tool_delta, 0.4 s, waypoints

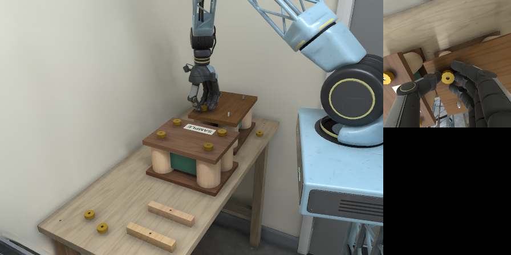R 31 575 1287, 0 100 0, 74 0 68, 26, tips 0 -24 176, 30 18 177, 0 26 179, -30 16 177. Base. Camera 754, -1 47 88, 100 3 0

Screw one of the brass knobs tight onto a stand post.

R501501499500500592485t500505498i500500500m500496499r500500500 B500500500
